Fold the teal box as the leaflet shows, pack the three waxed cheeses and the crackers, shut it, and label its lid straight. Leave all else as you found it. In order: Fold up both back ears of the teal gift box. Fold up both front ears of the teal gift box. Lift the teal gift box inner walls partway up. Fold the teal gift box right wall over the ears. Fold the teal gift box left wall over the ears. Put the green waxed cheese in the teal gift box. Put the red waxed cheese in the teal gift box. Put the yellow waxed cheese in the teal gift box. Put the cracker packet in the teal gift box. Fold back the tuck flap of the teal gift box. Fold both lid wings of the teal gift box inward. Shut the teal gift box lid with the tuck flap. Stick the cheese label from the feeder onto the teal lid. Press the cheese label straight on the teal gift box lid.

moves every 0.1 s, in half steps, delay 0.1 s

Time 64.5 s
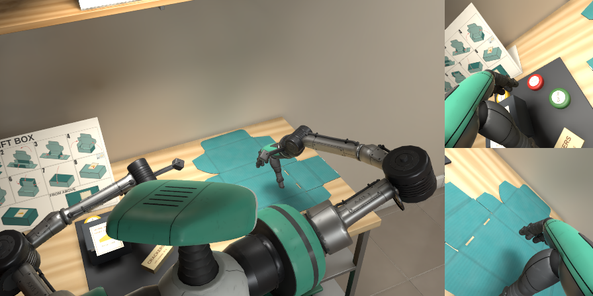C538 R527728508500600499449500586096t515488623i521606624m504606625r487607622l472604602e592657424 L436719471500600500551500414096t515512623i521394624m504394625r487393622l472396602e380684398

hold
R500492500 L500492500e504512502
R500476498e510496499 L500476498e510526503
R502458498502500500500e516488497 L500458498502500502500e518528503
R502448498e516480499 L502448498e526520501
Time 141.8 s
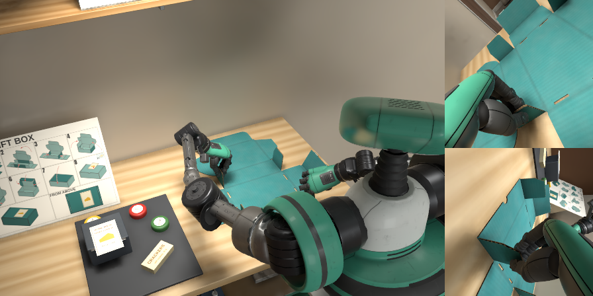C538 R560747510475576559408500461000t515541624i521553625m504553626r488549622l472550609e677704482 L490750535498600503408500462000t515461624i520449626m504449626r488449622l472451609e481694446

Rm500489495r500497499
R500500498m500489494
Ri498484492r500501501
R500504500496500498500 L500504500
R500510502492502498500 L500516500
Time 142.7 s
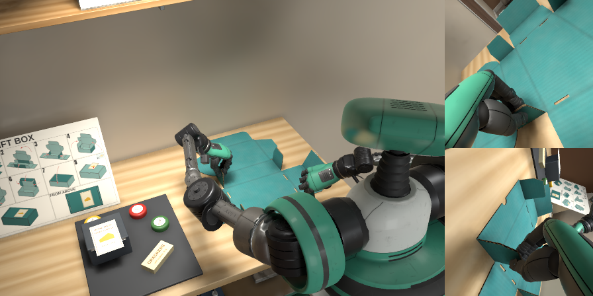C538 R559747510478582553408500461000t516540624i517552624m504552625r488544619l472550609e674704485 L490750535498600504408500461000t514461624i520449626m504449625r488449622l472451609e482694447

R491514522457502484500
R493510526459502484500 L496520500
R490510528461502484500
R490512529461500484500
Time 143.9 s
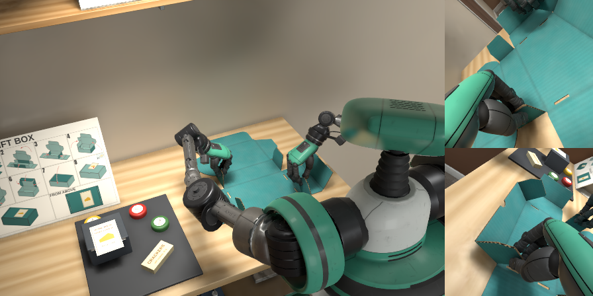C538 R554747521505599485408499461000t517542624i522554625m502554626r488545620l472550609e645706500 L490750535498600504408500462000t515461624i520449626m504449625r488449622l472451609e482694446

R486544537
R488550533m503487494
R493544524
hold
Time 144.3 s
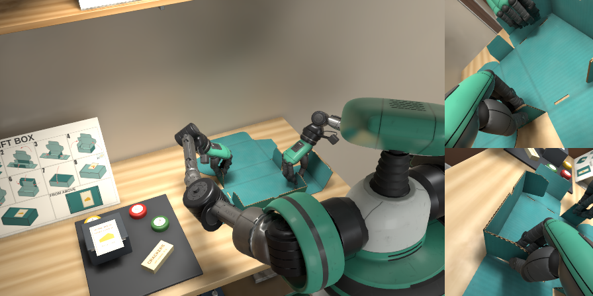C538 R552753528506598484408500461000t517543623i523554625m503555627r488545620l472550609e638707501 L490750535498600504408500462000t515461624i520449626m504449625r488449622l472451609e482694446

hold
R500510504m500486492
hold
hold
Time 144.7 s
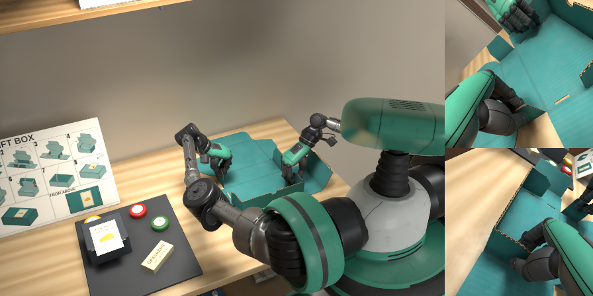C538 R551756529506599484408500461000t517543623i523555625m505555627r488545620l472550609e637708501 L490750535498600504408500462000t515461624i520449626m504449625r488449622l472451609e482694446

hold
L498520496510498507500e468512466
L503520488523498511500
L503518482531500514500
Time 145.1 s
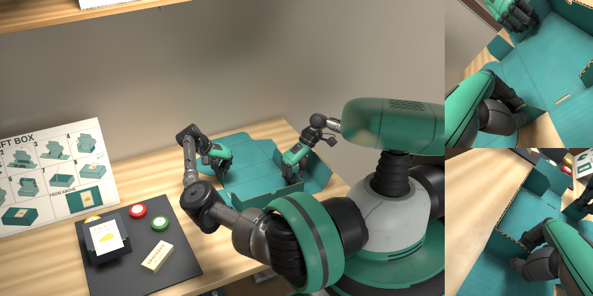C538 R551756529506599484408500461000t517543623i523555625m506555627r488545620l472550609e637708501 L490750535495599509408499461000t515461624i520449626m504449626r488449622l472451609e480695444

R498508502 L505518480533500514500
L507518478533500514500
Rt502528486m499485491 L509518476533500514500t507469484i499517492m501509495
L511518475531500516500
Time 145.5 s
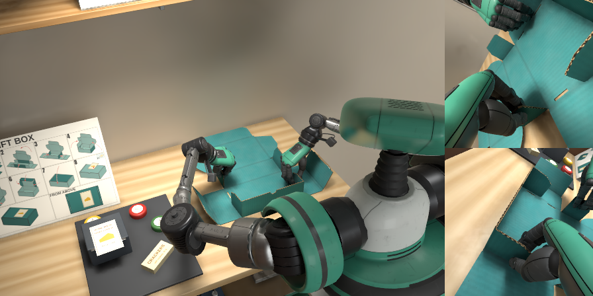C538 R551756529507598484408500461000t517543623i523554625m505555627r488545620l472550609e637708501 L491750533485593533408499461000t513461624i520449626m504448626r488449622l472451609e469699429

L512520473529502518500
Ri497485493m504488493 L512522471527502520500i497516493
L512518473529502522500
L514520471527502524500
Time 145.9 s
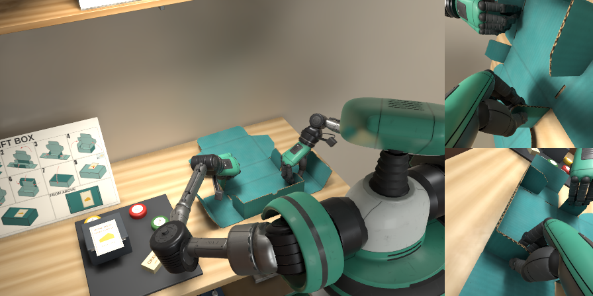C538 R551756529507598484408500461000t517542624i521554625m503554626r488545620l472550609e637708501 L492750530474581552408496461000t513460624i519449626m504448626r488448623l472451609e464701417

Rm501486492 L516518473525504521500t509469485i501518492
L513514483517502515500
R500504500500502500500 L507512490
hold
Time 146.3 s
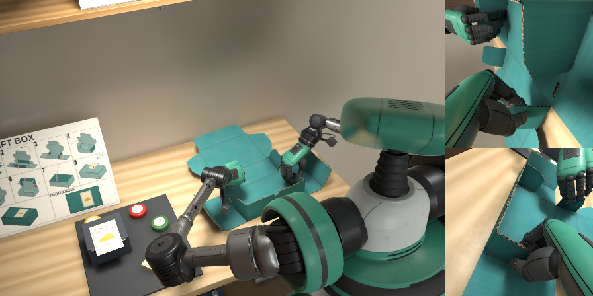C538 R552756529507599484408500461000t516542624i519554625m501554626r488545620l472550609e637708501 L493750527464568564409489461000t513461624i522449626m504448626r488448623l472451609e462703409

Li497516493
L502514492
L509520480494502504500t508471486i496515493
L514526469492502508500t508472487i493514494m500508495
